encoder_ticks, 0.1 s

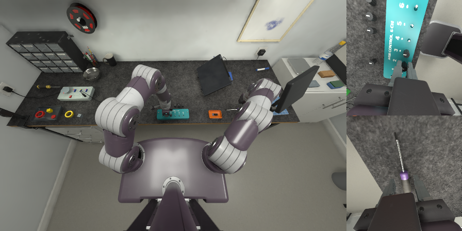R joints 38 69 16 54 -11 36 -120, 466 -540 58, 0 -14 -99, 100 1 0, 50. L joints -22 35 48 81 0 16 -67, 398 49 67, 1 0 -100, -100 -2 -1, 16. Torso joints 751. Base. Head 0 64. Camera 5 -2 856, 43 0 -90, 0 -100 0
2484,2832,2227,2667,1926,2458,681,50,1793,2444,2589,2974,2050,2226,1290,16,751,0,0,2048,2048,2777

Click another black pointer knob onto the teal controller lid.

2484,2832,2227,2667,1926,2458,681,50,1795,2449,2590,2971,2049,2224,1296,0,751,0,0,2048,2048,2777
